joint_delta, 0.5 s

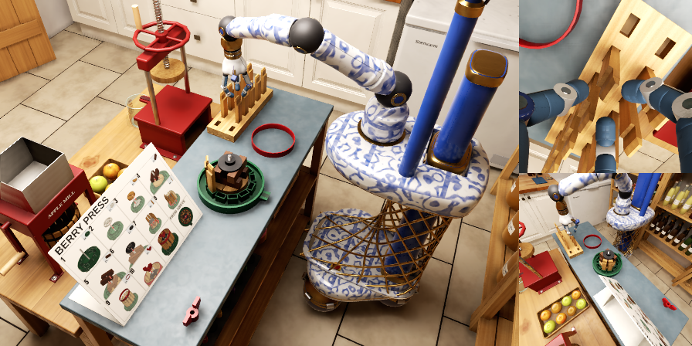R joints -33 53 -51 79 40 72 -19, 588 32 174, -8 -1 -100, 100 -4 -8, 32, tips 0 -24 146, 20 12 147, -21 12 146. Torso joints 579. Base. Camera -34 1184 1164, 28 -61 -74, -90 -43 1

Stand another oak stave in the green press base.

R516537525494512469494484t500509500i492495500m507497500 B500500500
